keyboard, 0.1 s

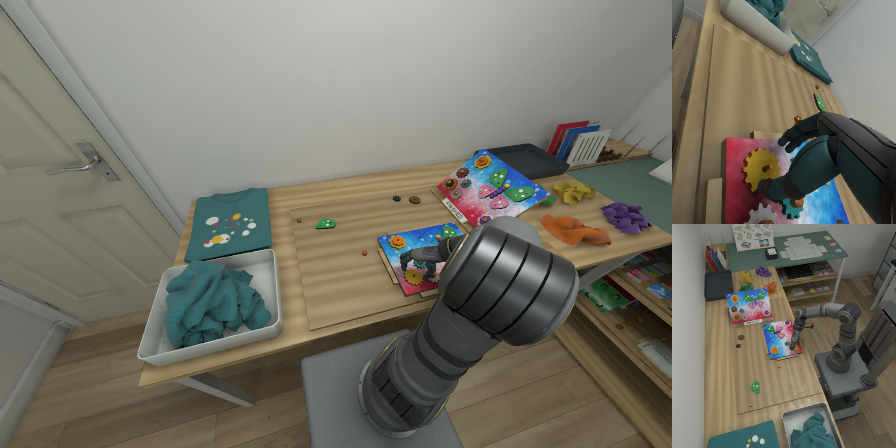R 226 555 346, 0 100 0, -87 0 49, 46, tips 13 10 104, 18 68 105, 3 69 105. Base. Camera 623, 0 72 69, 100 0 0

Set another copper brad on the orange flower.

> a13 r9 w9 x20 thumb 0 2 0 middle 0 -2 0
